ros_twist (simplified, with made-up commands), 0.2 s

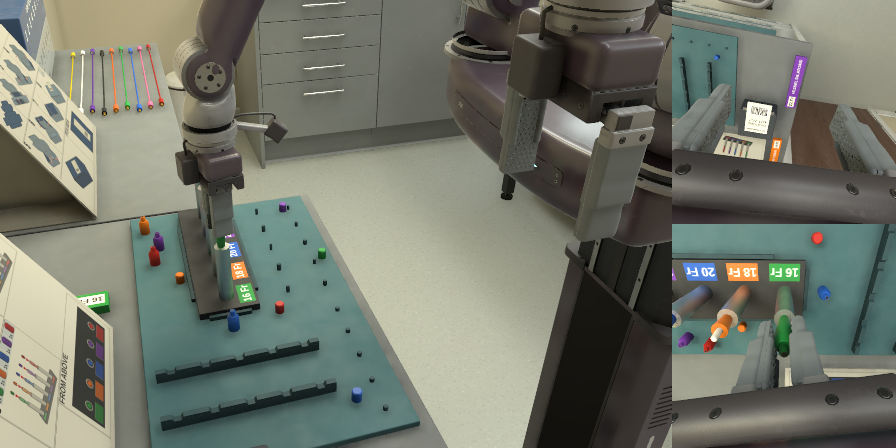R 475 -148 153, 0 0 -100, -19 98 0, 16. L 267 276 406, 0 1 -100, 0 100 1, 94. Base. Camera 556 636 644, -26 -80 -54, -95 30 1

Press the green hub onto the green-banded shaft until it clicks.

right_twist: {linear: {x: 0.003, y: 0.000, z: 0.058}, angular: {x: 0.00, y: 0.00, z: 0.00}}
right_gripper: {position: 0.000}
left_twist: {linear: {x: 0.007, y: -0.002, z: -0.001}, angular: {x: 0.00, y: 0.00, z: 0.00}}
left_gripper: {position: 0.094}
cmd_vel: {linear: {x: 0.000, y: 0.000}, angular: {z: 0.00}}
